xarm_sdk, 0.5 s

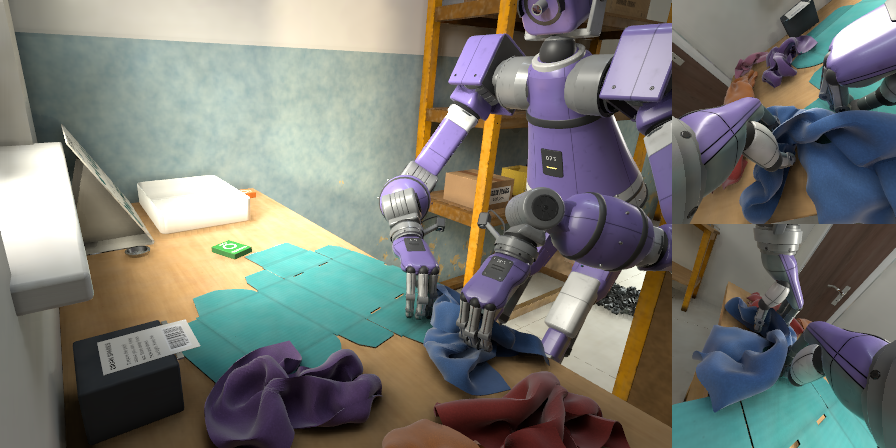R 523 87 755, 17 30 -94, 46 82 34, 0, tips 13 51 121, 21 46 124, 4 51 124, -13 47 122. L 512 192 761, 0 0 -100, -99 -15 0, 12, tips 15 -32 125, 21 -61 126, 4 -56 126, -13 -57 122. Base. Camera 1036 560 1155, -53 -78 -33, -83 55 2
right.set_servo_cartesian([522.5, 87.2, 755.4, 160.0, 0.1, 151.0])
right.set_gripper_position(0)
right.move_thumb(13.0, 51.1, 120.8)
right.move_index(21.4, 45.7, 123.7)
right.move_middle(3.6, 51.1, 124.3)
right.move_ring(-12.5, 46.8, 121.8)
left.set_servo_cartesian([511.6, 192.5, 760.9, 179.8, 0.2, -81.4])
left.set_gripper_position(103)
left.move_thumb(15.2, -31.7, 124.7)
left.move_index(20.8, -60.5, 125.8)
left.move_middle(4.1, -56.2, 126.0)
left.move_ring(-12.7, -56.9, 121.6)
base.move(0.0, 0.0, 0.0)

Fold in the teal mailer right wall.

right.set_servo_cartesian([520.3, 83.5, 730.9, 162.1, 0.1, 151.0])
right.move_thumb(18.2, 70.8, 109.4)
right.move_index(19.2, 32.5, 117.3)
right.move_middle(4.8, 41.5, 120.2)
right.move_ring(-12.5, 50.8, 121.8)
left.set_servo_cartesian([513.3, 192.8, 759.3, 179.6, 0.2, -81.4])
left.set_gripper_position(0)
left.move_thumb(15.2, -38.9, 124.1)
left.move_index(20.9, -49.7, 125.1)
left.move_middle(4.1, -46.7, 125.2)
left.move_ring(-12.7, -47.3, 121.7)
base.move(-0.1, 0.0, 0.0)
